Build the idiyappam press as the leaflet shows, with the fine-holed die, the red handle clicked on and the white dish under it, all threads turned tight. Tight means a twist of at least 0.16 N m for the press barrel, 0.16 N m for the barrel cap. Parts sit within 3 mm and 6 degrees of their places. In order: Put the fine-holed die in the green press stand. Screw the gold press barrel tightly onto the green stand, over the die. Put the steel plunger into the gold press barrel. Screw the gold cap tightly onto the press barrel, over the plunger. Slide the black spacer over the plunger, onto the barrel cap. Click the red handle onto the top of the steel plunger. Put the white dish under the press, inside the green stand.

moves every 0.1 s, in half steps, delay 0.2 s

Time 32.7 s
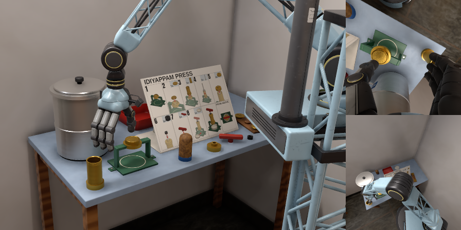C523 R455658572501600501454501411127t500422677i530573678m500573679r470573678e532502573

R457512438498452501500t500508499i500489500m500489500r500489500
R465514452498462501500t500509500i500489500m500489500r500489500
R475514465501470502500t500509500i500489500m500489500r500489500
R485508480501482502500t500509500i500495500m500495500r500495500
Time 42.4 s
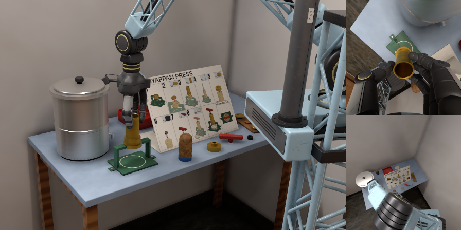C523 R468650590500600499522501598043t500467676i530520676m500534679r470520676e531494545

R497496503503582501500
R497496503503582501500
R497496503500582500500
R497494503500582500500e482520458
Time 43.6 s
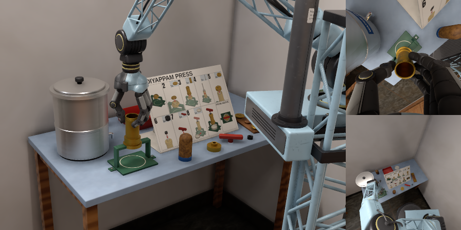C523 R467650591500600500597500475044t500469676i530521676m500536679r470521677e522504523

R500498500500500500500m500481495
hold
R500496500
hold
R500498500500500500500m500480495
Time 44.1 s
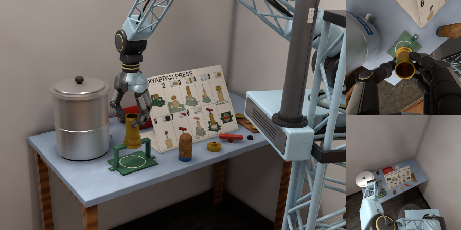C523 R467650591500600500597500474044t500469676i530521676m500536679r470522677e522504523

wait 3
Rm500481495
R500498500500494500500t500504499m500491498r500499500
R498496501500490500500t500499500m500500501r500501500
R498496501500488500500i500501500m500501500
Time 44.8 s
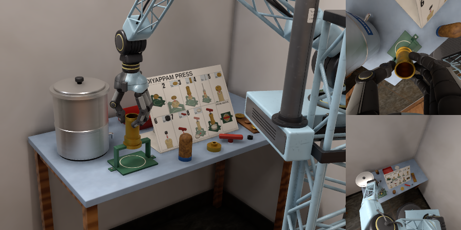C523 R467650591500600500596500473044t500469676i530521676m500536679r470521677e522504523

R501498502500482500500t500499500r500501500
R503500501500464500500t500499500i500502500m500499499r500501500
R503500501500446500500t500498500i500503500m500500499r500502500
R503500501500432500500t500494500i500507500m500504499r500507500
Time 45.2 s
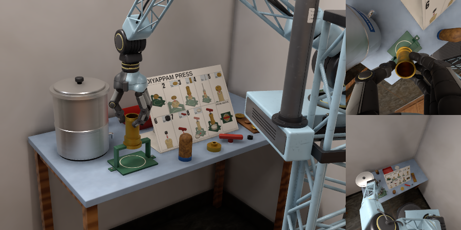C523 R467650591500600500599500485048t500468676i530522676m500539680r470523677e523503524

R502500499500424500500t500490499i500513501m500506499r500515500
R502500499500422500500i500513501r500517500
R502500499500422500500t500495500i500509501m500501499r500510501
R503500497500420500500t500499500i500505501m500499500r500503501
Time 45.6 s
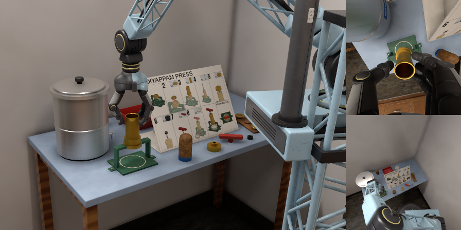C523 R467650591500600500596500528056t500463676i530529677m500542679r470530677e525500530

R502498499500420500500m500497500
R504498500500422500500m500497500
R502500499500422500500m500497500e514488533
R502500499498422501500m500497500
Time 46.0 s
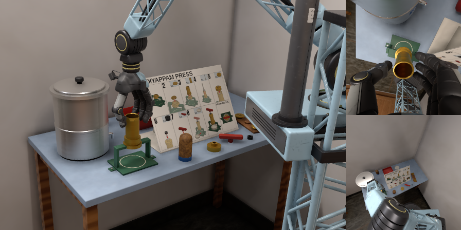C523 R468649591500600500558500582061t500458676i530539678m500542678r470539678e529496539

R502500499498422501500
R503500501500422500500
R502500499500422500500
R502498499500422500500
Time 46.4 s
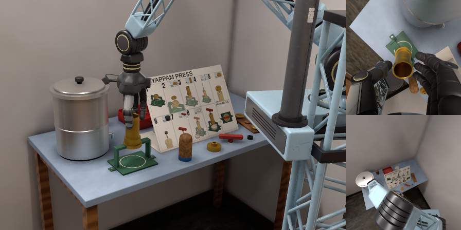C523 R468650591499600500503500600058t500458676i530539678m500539678r470539678e532494547

R503498503500422500500
R503500501500422500500
R502500499499422498500
R501500502499420498500e511500532
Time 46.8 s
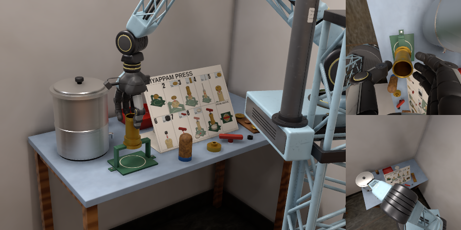C523 R468649591499600500447500585057t500458676i530539678m500539678r470539678e535492555

R501500502498420501500
R502500499498422501500
R503500501500422500500
R501500502500422500500
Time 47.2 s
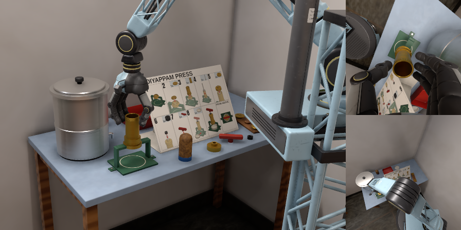C523 R468650591500600500411500546057t500458676i530539678m500539678r470539678e538492562

R501500502500422500500
R501500502499422498500
R500500500499422498500
R500500500500422500500
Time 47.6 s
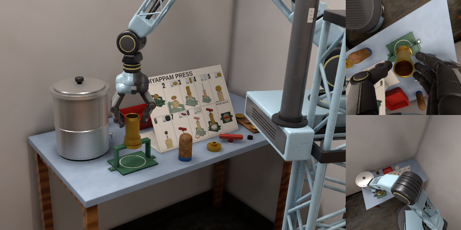C523 R468650591500600500402500482057t500458676i530539678m500539678r470539678e541492570

R501498502498422501500
R500498500498422501500
R498500501500422500500
R500502500500422500500e510510528
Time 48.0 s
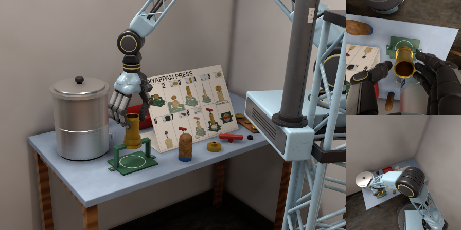C523 R468649591500600500428500430057t500458676i530539678m500539678r470539678e544493579

R500500500500422500500
R501500502500422500500
R500500500500420500500
R500500500500420500500
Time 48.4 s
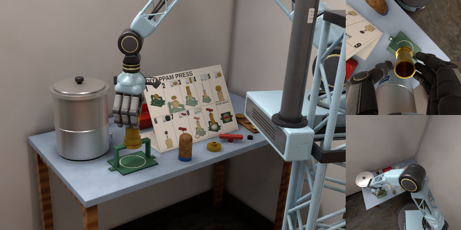C523 R468649591500600500479500402057t500458676i530539678m500539678r470539678e547495585

R500500500499422498500
R500500500499422498500
R500500500498422501500
R499500498498422501500
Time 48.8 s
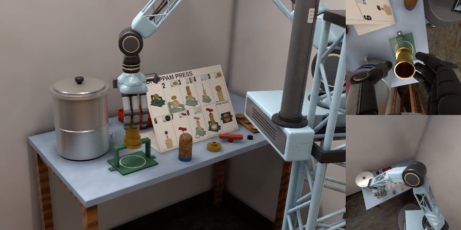C523 R468649591501600501537500407057t500458676i530539678m500539678r470539678e550498593

R500500500500422500500
R499500498500428500500
R501500497500438500500
R500500500500462500500
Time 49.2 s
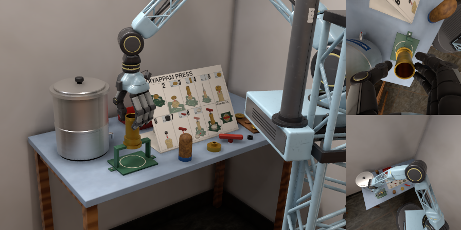C523 R468649591500600501582500443057t500458676i530539678m500539678r470539678e553502602

hold
hold
hold
R502500499498500501500t500502500i500498500m500498500r500498500
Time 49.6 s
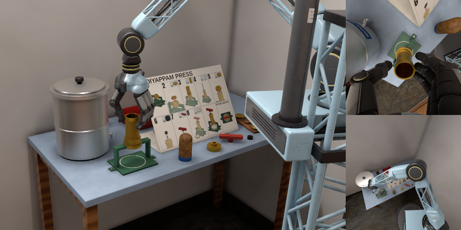C523 R467650591500600501593500464057t500458676i530539678m500539678r470539678e554505605

R502500499498502501500t500505500i500494500m500494500r500495500
Rt500508500i500491500m500491500r500492500
R502498499500502500500t500511500i500490500m500489500r500490500
R500498500500504500500t500505500i500495500m500500499r500495500
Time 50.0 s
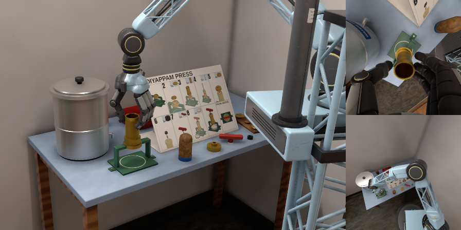C523 R468650591500600500593500463054t500460676i530537678m500537678r470537678e555505606

R500500500500506500500t500499500i500495500m500501499r500495500
R500500500500516500500t500505499i500498500m500494499r500499500
R500500500500530500500t500514496i500494498m500488498r500495498
R500500500500548500500t500523493i500491497m500484497r500491497
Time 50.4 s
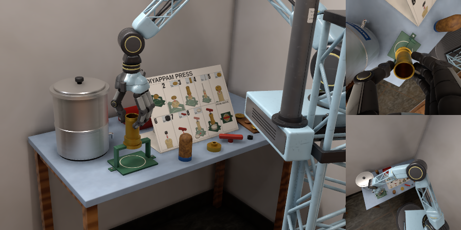C523 R468650591500600500591500459048t500465676i530527678m500536678r470528678e554505605

R500498500500564500500t500524492i500490497m500483496r500490497
R502498499500574500500m500481495
R504498498501578502500t500523492i500496499m500479495r500495499
R501498497501580502500t500522492
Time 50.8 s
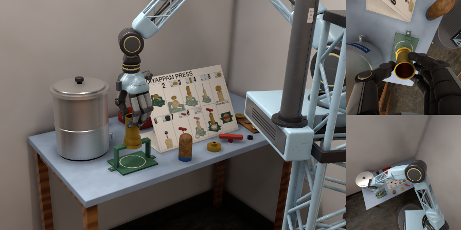C523 R468650591500600500569500428043t500469676i530518675m500536679r470521676e553502601

R501498497500582500500t500521493i500499500r500496499
R501498497502582499500
R499498498503582501500t500519493i500501500m500479495r500497499
R499496498503582501500t500519494e481480449
